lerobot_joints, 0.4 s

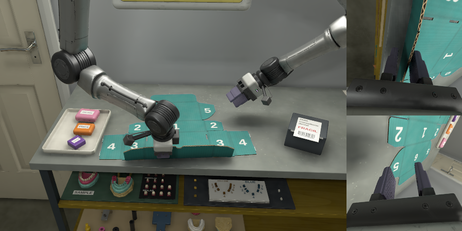R joints 26 54 -92 97 118 -25 -35, 229 -190 91, -13 76 -64, -43 54 73, 38. L joints 8 18 -120 101 -18 -93 36, -27 52 54, 32 3 -95, 94 9 33, 24. Torso joints 721. Base. Camera -780 -22 704, 82 5 -57, 5 -100 0
{"right_j1.pos": 26.0, "right_j2.pos": 54.2, "right_j3.pos": -91.6, "right_j4.pos": 97.0, "right_j5.pos": 118.4, "right_j6.pos": -25.2, "right_j7.pos": -35.5, "right_grip.pos": 40, "left_j1.pos": 7.7, "left_j2.pos": 17.8, "left_j3.pos": -120.5, "left_j4.pos": 100.9, "left_j5.pos": -17.7, "left_j6.pos": -92.7, "left_j7.pos": 35.7, "left_grip.pos": 26, "t1.pos": 721.2, "forward.pos": 0.0, "left.pos": 0.0, "turn_left.pos": 0.0}

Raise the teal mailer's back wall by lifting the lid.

{"right_j1.pos": 24.1, "right_j2.pos": 40.6, "right_j3.pos": -79.5, "right_j4.pos": 71.2, "right_j5.pos": 136.5, "right_j6.pos": -53.2, "right_j7.pos": -47.4, "right_grip.pos": 40, "left_j1.pos": 7.7, "left_j2.pos": 17.7, "left_j3.pos": -120.4, "left_j4.pos": 100.4, "left_j5.pos": -17.7, "left_j6.pos": -92.3, "left_j7.pos": 35.8, "left_grip.pos": 13, "t1.pos": 721.3, "forward.pos": 0.0, "left.pos": 0.1, "turn_left.pos": 0.0}
